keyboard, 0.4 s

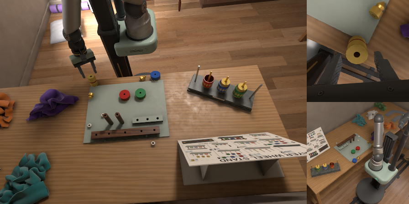R -396 748 583, 1 97 -26, -81 -14 -57, 55. Base. Camera 833, -6 88 47, 100 6 0

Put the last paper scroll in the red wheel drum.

> d2 f16 s5 i1 j1
